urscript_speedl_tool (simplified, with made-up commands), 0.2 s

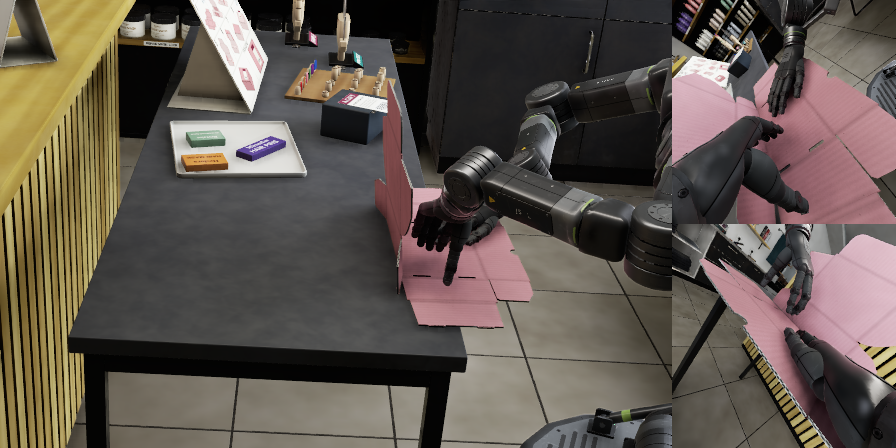R 291 868 1694, -34 90 -28, -68 -44 -59, 30, tips 54 104 74, 26 143 97, 4 153 102, -18 145 97, -40 124 84. L 232 781 1516, -12 99 -1, 6 -1 -100, 96, tips 15 12 123, 21 -106 124, 4 -106 125, -12 -107 121, -28 -101 104. Base. Camera 1614, 3 43 90, 100 -7 0

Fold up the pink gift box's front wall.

right: speedl(in_tool([-0.003, 0.001, 0.003, 0.00, 0.00, 0.00]), a=5)
right: rq_move(216)
right: set_thumb([0.000, 0.000, 0.000])
right: set_index([0.000, 0.000, 0.000])
right: set_middle([0.000, 0.000, 0.000])
right: set_ring([0.000, 0.000, 0.000])
right: set_little([0.000, 0.000, 0.000])
left: speedl(in_tool([-0.005, -0.082, 0.068, 0.01, -0.04, -0.11]), a=5)
left: rq_move(0)
left: set_thumb([0.000, 0.000, 0.000])
left: set_index([0.000, 0.000, 0.000])
left: set_middle([0.000, 0.000, 0.000])
left: set_ring([0.000, 0.000, 0.000])
left: set_little([0.000, 0.000, 0.000])
set_base([0.000, 0.000, 0.00])
